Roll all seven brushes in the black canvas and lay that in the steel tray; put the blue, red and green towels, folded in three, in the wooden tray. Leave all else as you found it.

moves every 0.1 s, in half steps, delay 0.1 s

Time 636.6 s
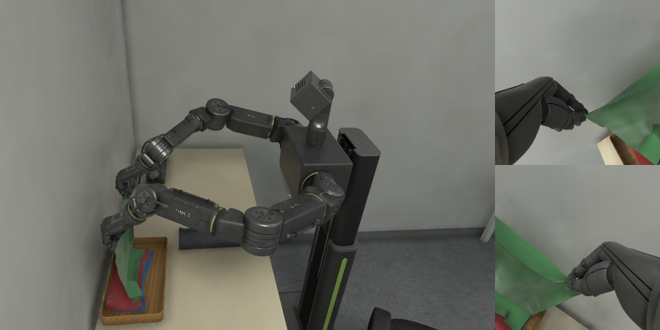C531 R412691505490599497401490487000t512534605i518545606m502543606r489538603l477540592e482642573 L420686446489599504599510513000t512461604i519458606m503464604r489462602l476460591e520646421

R482518500 L482518500
R481518501 L482518500
R481518501 L482518500
R481518501 L482518500
R481520501 L482520500
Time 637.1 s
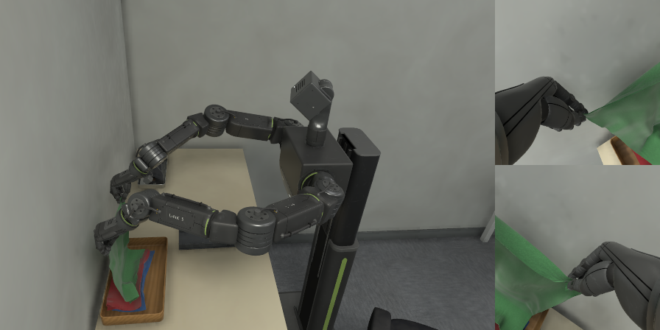C531 R407695504490599497401490487000t512534605i518545606m502543606r489538603l477540592e482646569 L416691445489599504599510513000t512461604i519458606m503464604r489462602l476460591e517649424

R482518500 L482518500
R485516499 L484516501
R492510503 L491510500
R498504504
L501498503
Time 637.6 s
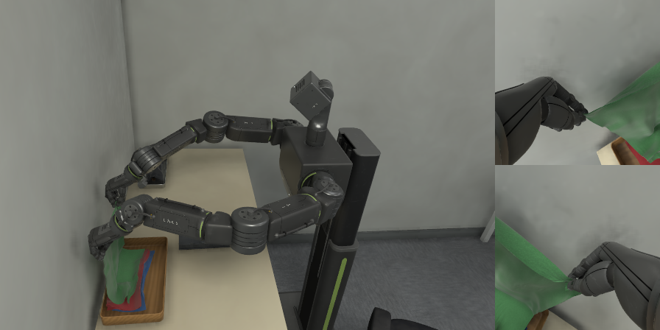C531 R403699504490599497401490487000t512534605i518545606m502543606r489538603l477540592e482651565 L412695444489599504599510513000t512461604i519458606m503464604r489462602l476460591e513651426

hold
hold
hold
hold
hold
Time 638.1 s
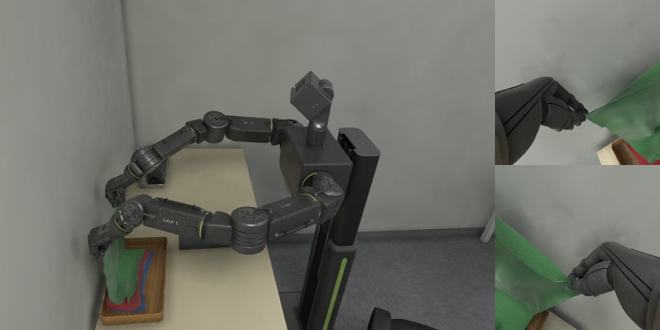C531 R403699504490599497401489487000t512534605i518545606m502543606r489538603l477540592e482651565 L412695444489599504599511513000t512461604i519458606m503464604r489462602l476460591e513652427

hold
hold
hold
hold
hold
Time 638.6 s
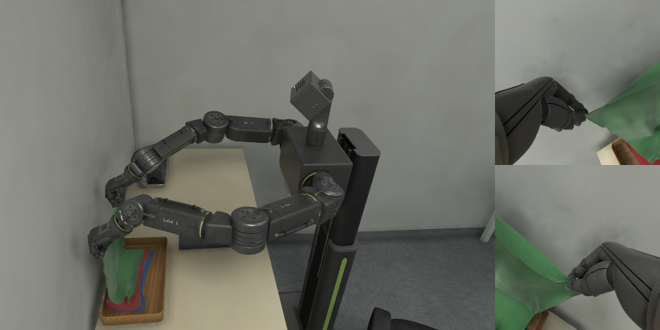C531 R403699504490599497401489487000t512534605i518545606m502543606r489538603l477540592e482651565 L412695444489599504599511513000t512461604i519458606m503464604r489462602l476460591e513652427

hold
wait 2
R510488503e501492498 L510486503
R516478504e501480503 L516476504
R522468505 L522466505
R524464506 L524464506e510476494
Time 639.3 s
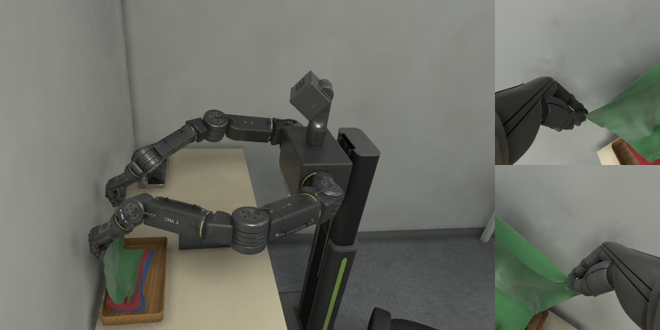C531 R404698504490599497401489487000t512534605i518544606m502543606r489538603l477540592e482649566 L412693445489599504599511514000t512461604i519458606m503464604r489462602l476460591e514651426

R523462508 L522464505e510480494
R523464508 L522464505e510482494
R522464505 L522464505
R524466506 L525464504
R524464506 L524464506
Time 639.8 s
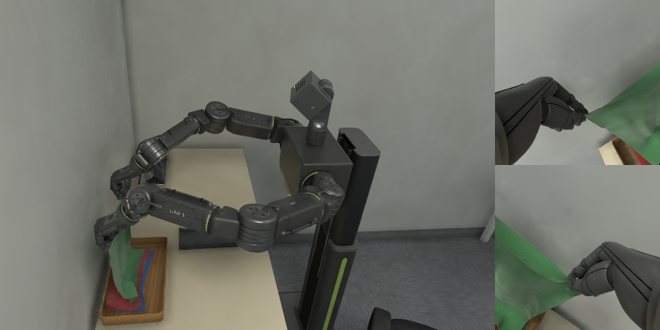C531 R409690504490599497401489487000t512534605i518545606m502543606r489538603l477540592e483643570 L417686445489599504598511514000t512461604i519458606m503464604r489462602l476460591e518646423

R524466506 L524464506
R524466506 L524466506
R524466506 L524466506
R524468506 L522468505
R524468506 L522468505
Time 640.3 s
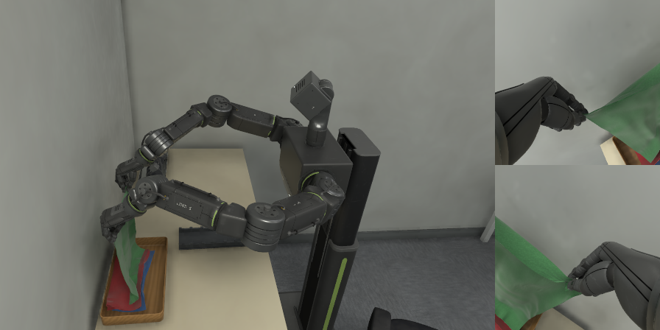C531 R413683505490599497401489487000t512534605i518544606m502543606r489538603l477540592e484638574 L422678446489599504598511514000t512461604i519458606m503464604r489462602l476460591e521643421

R524468506 L523468503
R524468506 L524468506
R524468506 L524468506
R524472506 L526470507
R524476506e507482508 L527476505
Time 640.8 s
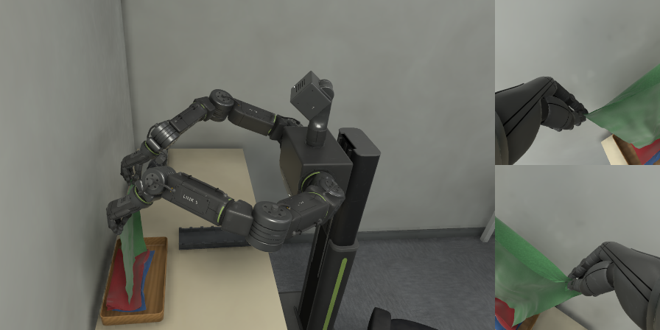C531 R418676505490599497401489487000t512534605i518544606m502543606r489538603l477540592e485634577 L426671447489599504598511513000t512461604i519458606m503464604r489462602l476460591e524641419

R526482507e507482508 L527482505
R526488507 L525486504
R525490504 L525490504e513492493
R523494503 L523492503
R522494505 L522494505
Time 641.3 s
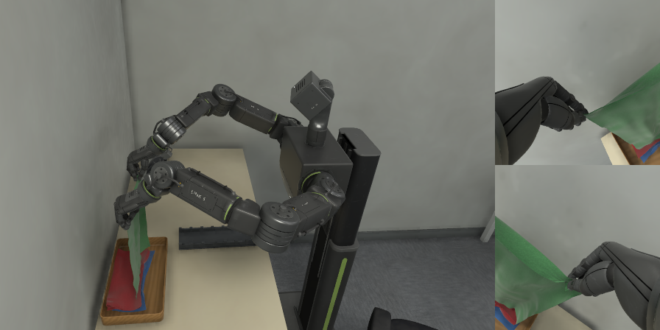C531 R423672506490599497401489487000t512534605i518545606m502543606r489538603l477540592e486629579 L432668447489599504598511514000t512461604i519458606m503464604r489462602l476460591e528639417

R524494506 L523494503
R524494506 L522494505
R522494505 L522494505
R520494504 L522494505
R514496503
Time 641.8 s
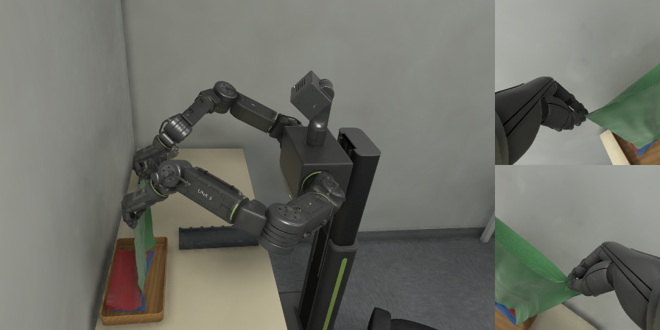C531 R428671507490599497401489487000t512534605i518545606m502543606r489538603l477540592e487628581 L436667448489599504599511513000t512461604i519458606m503464604r489462602l476460591e531639415

R510498503 L510496503
hold
hold
hold
hold
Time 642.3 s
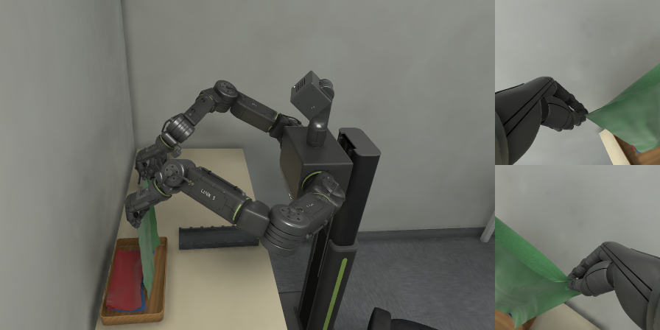C531 R430671507490599497401489487000t512534605i518545606m502543606r489538603l477540592e487627582 L438666448489599504599511514000t512461604i519458606m503464604r489462602l476460591e532639414

hold
hold
hold
hold
hold
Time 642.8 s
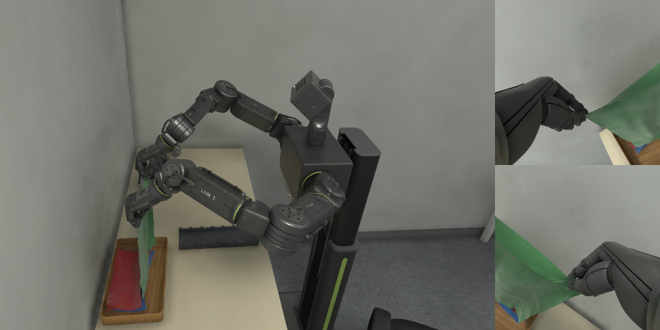C531 R430671507490599497401489487000t512534605i518545606m502543606r489538603l477540592e487627582 L438666448489599504599511513000t512461604i519458606m503464604r489462602l476460591e532639414

hold
hold
hold
hold
hold
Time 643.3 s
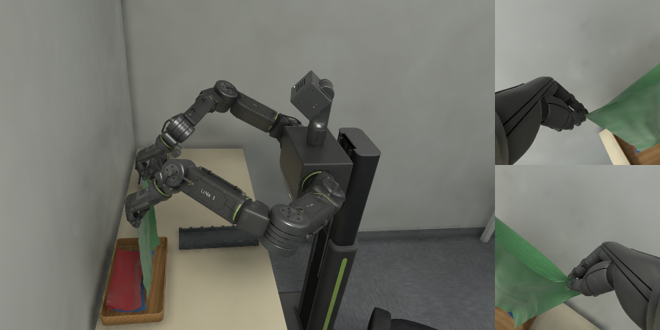C531 R430671507490599497401489487000t512534605i518545606m502543606r489538603l477540592e487627582 L438666448489599504599511513000t512461604i519458606m503464604r489462602l476460591e532639414

hold
hold
hold
hold
hold
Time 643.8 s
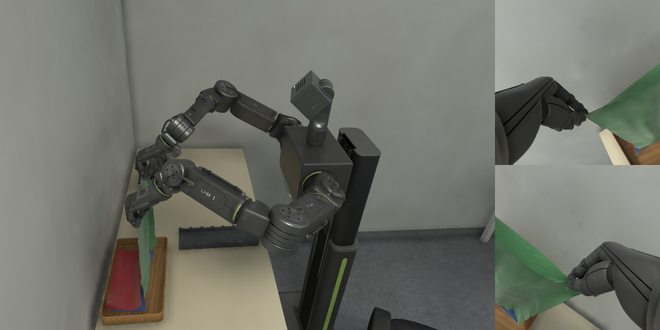C531 R430671507490599497401489487000t512534605i518545606m502543606r489538603l477540592e487627582 L438666448489599504599511513000t512461604i519458606m503464604r489462602l476460591e532639414

hold
hold
hold
hold
hold
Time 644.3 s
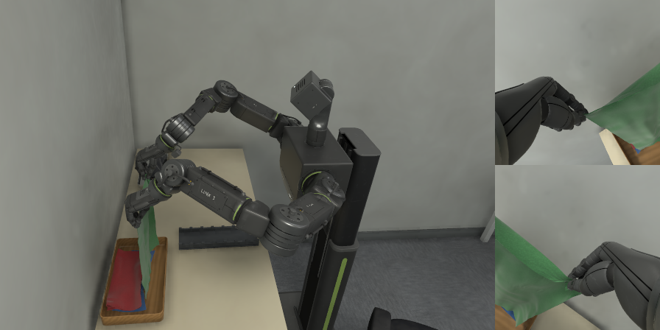C531 R430671507490599497401489487000t512534605i518545606m502543606r489538603l477540592e487627582 L438666448489599504599511513000t512461604i519458606m503464604r489462602l476460591e532639414

hold
hold
R501504503 L501504503
R501510503 L499508502
R499514502 L499514502
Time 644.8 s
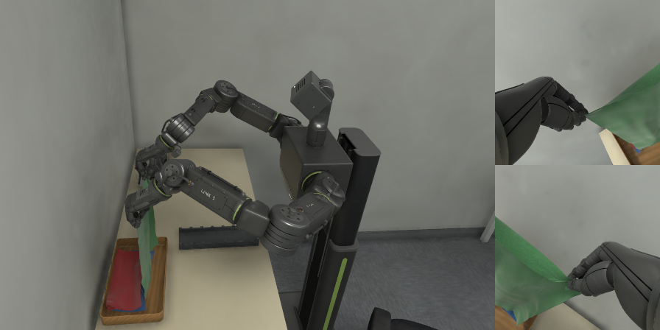C531 R430671507490599497401489487000t512534605i518545606m502543606r489538603l477540592e487627582 L438667448489599504599511513000t512461604i519458606m503464604r489462602l476460591e532639414

R498514504 L499514502
R498514504 L499514502
R496514503 L497514501
R495514502 L495514502
R493514501 L493514501
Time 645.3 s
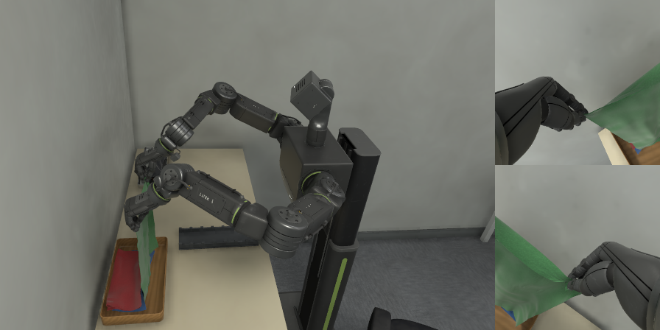C531 R429675507490599497401489487000t512534605i518545606m502543606r489538603l477540592e487629582 L437670448489599504599510513000t512461604i519458606m503464604r489462602l476460591e532640414

R492514503 L490514502
R490514502 L490514502
R490514502 L490514502
R488516501 L490514502
R488516501 L488514501
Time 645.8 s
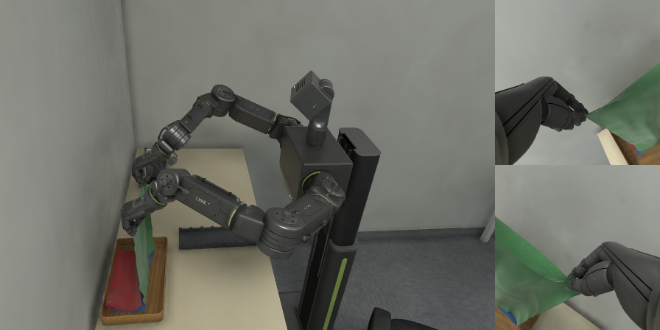C531 R426678506490599497401490487000t512534605i518545606m502543606r489538603l477540592e486631581 L435674447489599504599510513000t512461604i519458606m503464604r489462602l476460591e530642414

R487518500 L485516499
R486520502 L485518499
R484520501e496512486 L484520501
R484518501 L484518501
R484518501 L484518501
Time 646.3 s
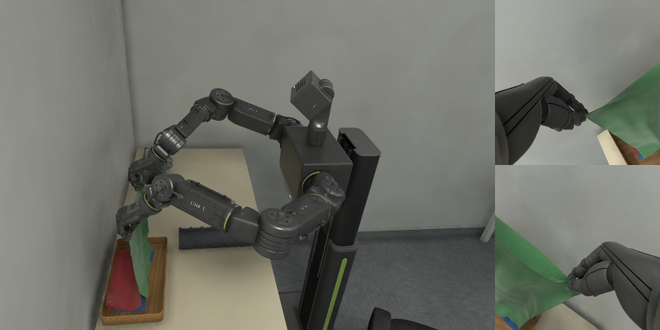C531 R423682506490599497401490487000t512534605i518545606m502543606r489538603l477540592e484634579 L431678447489599504599510513000t512461604i519458606m503464604r489462602l476460591e528643416

R482520500 L483520498e485502512
R482522500 L482520500
R479522500 L480520499
R479520500 L480520499
R479522500 L480522499
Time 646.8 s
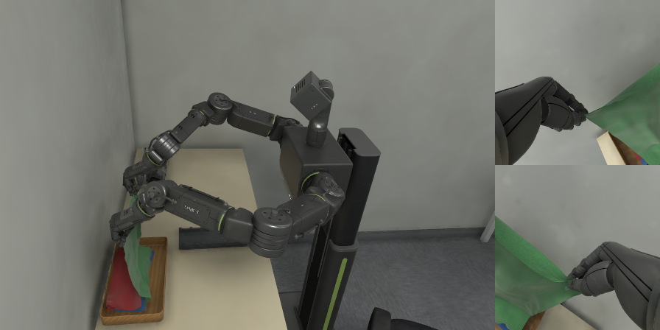C531 R418687505490599497401490487000t512534605i518545606m502543606r489538603l477540592e483638576 L426683446489599504599510513000t512461604i519458606m503464604r489462602l476460591e525644418

R479522500 L479522500
R479522500 L479522500
R479522500 L480520499
R479520500 L480522499
R479522500 L480520499
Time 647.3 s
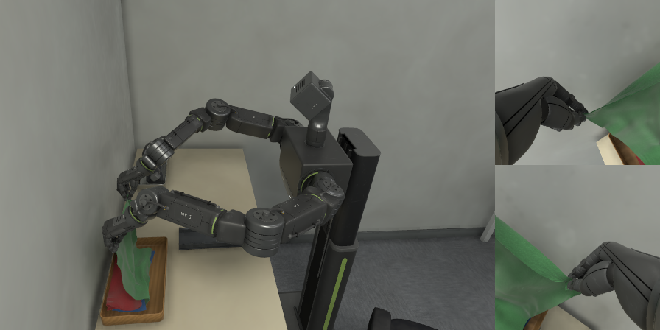C531 R413692504490599497401490487000t512534605i518545606m502543606r489538603l477540592e482642573 L421688445489599504599510513000t512461604i519458606m503464604r489462602l476460591e521647420

R479520500 L479520500
R479522500 L479522500
R480522499 L479520500
R482522500 L480522499
R482520500 L480520499
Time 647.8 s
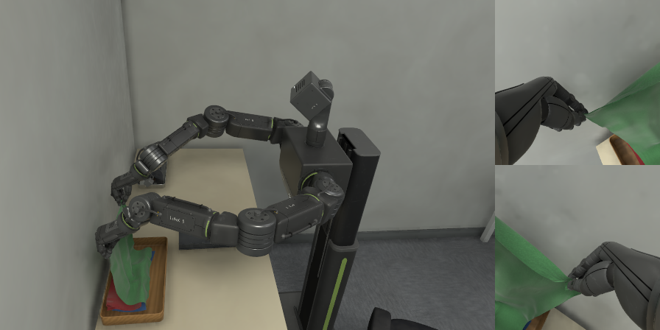C531 R408698504490599497401490487000t512534605i518544606m502543606r489538603l477540592e482648569 L416693445489599504599510513000t512461604i519458606m503464604r489462602l476460591e517650423

R484518501 L482518500
R490512502
R496504503 L497504501
hold
L504498502
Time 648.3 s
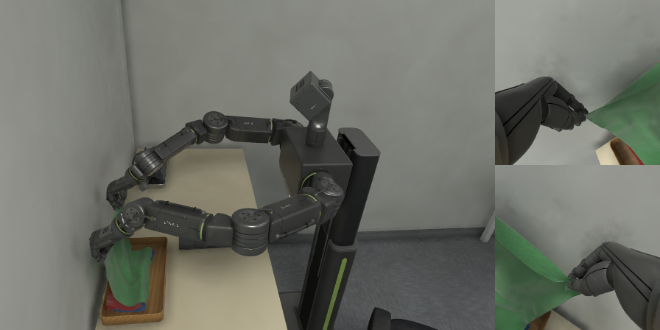C531 R404701503490599497401490487000t512534605i518544606m502543606r489538603l477540592e482651565 L412697444489599504599510513000t512461604i519458606m503464604r489462602l476460591e514652426

hold
hold
hold
hold
hold
